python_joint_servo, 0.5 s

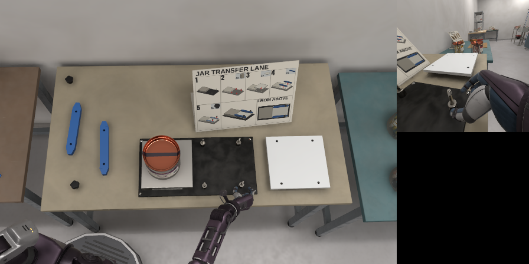R joints 27 71 -34 75 36 -31 107, 558 -541 46, 68 24 -69, 34 -94 1, 25, tips 13 13 104, 13 64 106, 6 37 56, -9 34 50, -18 33 45. Torso joints 654. Base. Camera 114 -476 1608, 36 11 -93, 35 -94 3
arm.servo_j([0.470, 1.241, -0.599, 1.313, 0.637, -0.543, 1.860])
arm.gripper.move(0.025)
arm.move_thumb(0.013, 0.013, 0.104)
arm.move_index(0.013, 0.064, 0.106)
arm.move_middle(0.006, 0.037, 0.056)
arm.move_ring(-0.009, 0.034, 0.050)
arm.move_little(-0.018, 0.033, 0.045)
torso.move(0.654)
base.move(0.000, 0.000, 0.000)

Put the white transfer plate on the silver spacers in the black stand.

arm.servo_j([0.433, 1.343, -0.582, 1.398, 0.703, -0.558, 1.879])
arm.gripper.move(0.024)
arm.move_thumb(0.013, 0.014, 0.104)
arm.move_index(0.013, 0.064, 0.105)
arm.move_middle(0.005, 0.036, 0.062)
arm.move_ring(-0.009, 0.034, 0.055)
arm.move_little(-0.018, 0.034, 0.049)
